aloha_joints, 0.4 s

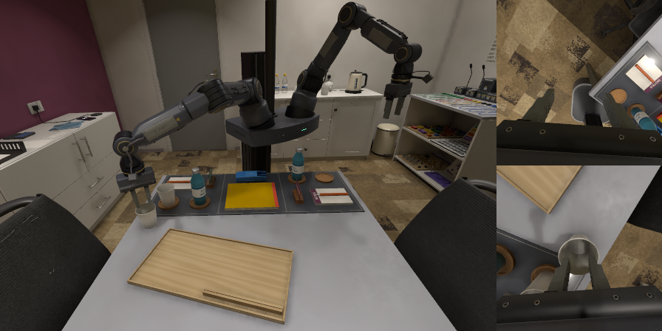R joints 49 67 -71 55 -116 -70 84, 215 -755 100, 0 0 -100, -7 -100 0, 28. L joints -21 35 -23 85 -8 63 6, 519 203 311, 0 0 -100, 0 -100 0, 76. Torso joints 590. Base. Camera 981 -806 581, -75 48 -46, 55 83 -3
[-0.365, 0.603, -0.393, 1.488, -0.144, 1.101, 0.102, 0.69, 0.854, 1.169, -1.244, 0.953, -2.021, -1.215, 1.465, 0.25, 0.590, 0.000, 0.000, 0.000]

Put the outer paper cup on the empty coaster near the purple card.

[-0.366, 0.603, -0.393, 1.487, -0.144, 1.102, 0.103, 0.69, 0.859, 1.192, -1.232, 0.954, -2.008, -1.186, 1.458, 0.25, 0.590, 0.000, 0.000, 0.000]
